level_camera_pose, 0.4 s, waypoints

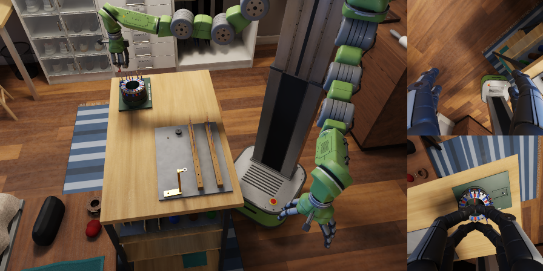R -384 873 1255, 2 100 -1, 10 0 99, 0, tips 19 -5 145, 18 6 146, -18 4 145, -18 -5 145. L 308 870 431, 0 100 0, -82 0 57, 126, tips 18 74 147, 18 -74 147, -18 -74 147, -18 74 147. Base. Camera 1908, 0 74 68, 100 0 0
R404718564502600499510500599000t500500500i500500500m500500500r500500500 L577718358500600500418500557126t500500500i500500500m500500500r500500500 B500500500

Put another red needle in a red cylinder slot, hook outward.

R404721563502600500510500599000t500524485i500464475m500466476r500534475 B500501500
